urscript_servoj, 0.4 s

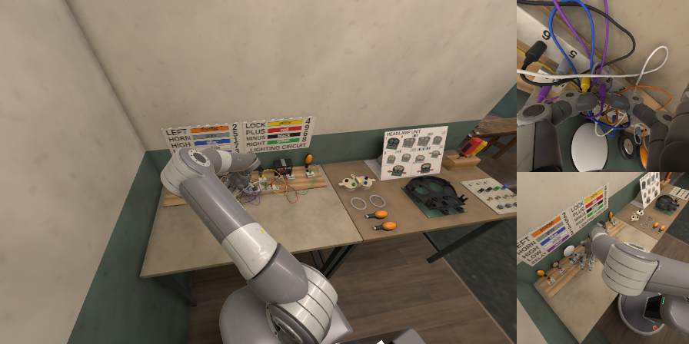R joints -29 64 -53 101 -70 -60 8, 697 -53 65, 34 16 -93, -42 91 0, 15, tips 0 -20 157, 30 123 158, 0 18 160, -30 123 158. Torso joints 868. Base. Camera 14 123 890, 64 -29 -71, -41 -91 0
servoj([-0.4991, 1.1170, -0.9191, 1.7623, -1.2245, -1.0427, 0.1439])
rq_move(230)
set_thumb([0.000, -0.020, 0.157])
set_index([0.030, 0.123, 0.158])
set_middle([0.000, 0.018, 0.160])
set_ring([-0.030, 0.123, 0.158])
set_torso([0.868])
set_base([0.000, 0.000, 0.0000])

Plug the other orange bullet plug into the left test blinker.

servoj([-0.4884, 1.1400, -0.8984, 1.7383, -1.2166, -1.0333, 0.1564])
rq_move(243)
set_thumb([0.000, -0.016, 0.157])
set_index([0.030, 0.125, 0.157])
set_middle([0.000, 0.013, 0.160])
set_ring([-0.030, 0.125, 0.157])
set_base([0.000, 0.000, 0.0002])
